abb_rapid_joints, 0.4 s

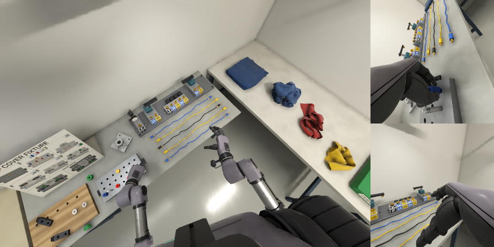R joints -40 17 136 163 34 -108, 342 -197 1090, 57 32 -75, 75 -57 33, 96, tips 15 -12 123, 26 105 124, 5 106 125, -16 106 122, -40 102 103. L joints -30 0 110 13 -38 -56, 311 266 905, 26 31 -91, -77 64 0, 14, tips 15 -32 124, 22 -59 124, 5 -61 125, -12 -43 56, -28 -40 50. Torso joints 678. Base. Camera 213 -17 1765, 35 -11 -93, -30 -95 0
T_ROB_R: MoveAbsJ [-40.2,16.8,136.4,162.6,33.6,-108.3], vmax, fine, tool0;
T_ROB_R: g_MoveTo 96.0;
T_ROB_R: Set_thumb [15.0,-12.1,123.1];
T_ROB_R: Set_index [25.9,105.4,124.4];
T_ROB_R: Set_middle [5.0,106.3,125.3];
T_ROB_R: Set_ring [-16.1,106.2,121.7];
T_ROB_R: Set_little [-39.7,102.0,103.2];
T_ROB_L: MoveAbsJ [-30.3,-0.2,110.1,12.9,-38.0,-55.5], vmax, fine, tool0;
T_ROB_L: g_MoveTo 13.9;
T_ROB_L: Set_thumb [15.1,-31.5,124.1];
T_ROB_L: Set_index [21.6,-59.5,124.1];
T_ROB_L: Set_middle [5.0,-61.4,125.1];
T_ROB_L: Set_ring [-11.8,-43.1,56.1];
T_ROB_L: Set_little [-27.8,-40.4,50.5];
Set_torso [677.9];
Set_base [0.0,0.0,0.0];

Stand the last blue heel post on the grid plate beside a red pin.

T_ROB_L: MoveAbsJ [-29.7,-0.2,108.0,13.4,-36.4,-56.1], vmax, fine, tool0;
T_ROB_L: g_MoveTo 12.1;
T_ROB_L: Set_thumb [15.2,-30.4,124.1];
T_ROB_L: Set_index [21.6,-60.6,124.1];
T_ROB_L: Set_middle [5.0,-62.4,125.0];
T_ROB_L: Set_ring [-11.7,-43.1,56.1];
T_ROB_L: Set_little [-27.6,-40.5,50.4];
